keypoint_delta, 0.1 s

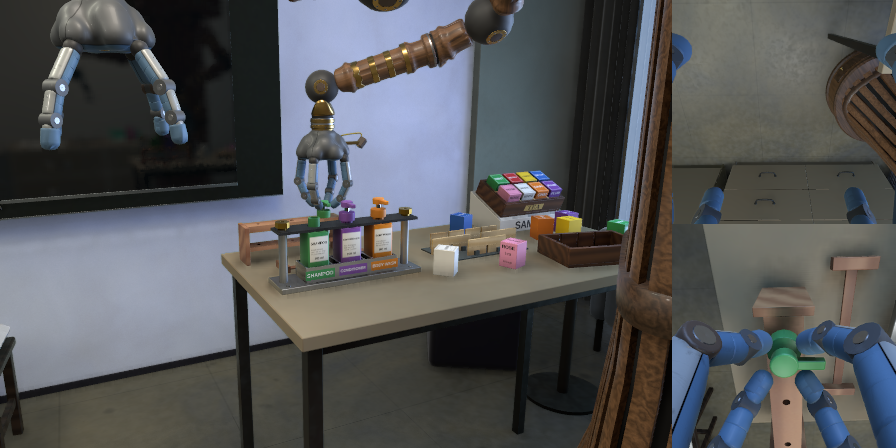R -34 283 1411, 0 100 0, -36 0 -93, 37, tips 0 -28 179, 28 0 179, 0 29 179, -29 0 179. L -317 58 807, 0 100 0, 34 0 94, 195, tips 0 110 179, 110 0 179, 0 -110 179, -110 0 179. Base. Camera 418, 0 24 97, 100 0 0

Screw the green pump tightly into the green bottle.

R500500500496500491503500509t500504500i495500500m500495500r505500500 L500500500 B500500500
